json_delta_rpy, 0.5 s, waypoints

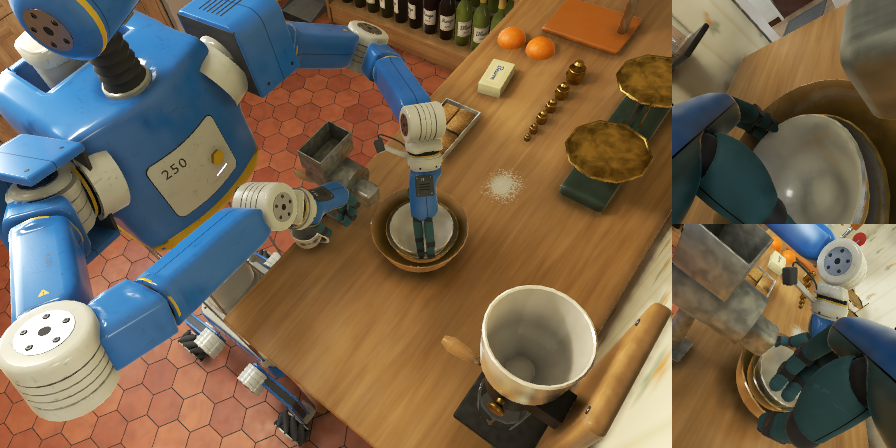R 371 85 205, 1 4 -100, 18 98 4, 22, tips 14 28 124, 21 65 125, 4 65 126. L 459 232 76, 1 -2 -100, -64 77 -2, 96, tips 15 22 118, 21 -112 121, 4 -114 120. Camera 774 -250 989, -43 36 -83, 78 61 -14

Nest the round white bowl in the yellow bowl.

{"right": {"position": {"x": -0.1, "y": -0.2, "z": 0.1}, "thumb": {"thumb_x": -0.2, "thumb_y": 0.1, "thumb_z": 0.0}, "index": {"index_x": 0.0, "index_y": -0.1, "index_z": 0.0}, "middle": {"middle_x": 0.0, "middle_y": -0.1, "middle_z": -0.5}}, "left": {"position": {"x": 0.2, "y": -0.3, "z": 0.5}, "thumb": {"thumb_x": -0.2, "thumb_y": 2.2, "thumb_z": -1.0}, "index": {"index_x": -0.3, "index_y": -2.2, "index_z": -0.9}, "middle": {"middle_x": -0.1, "middle_y": -2.0, "middle_z": -0.9}}}
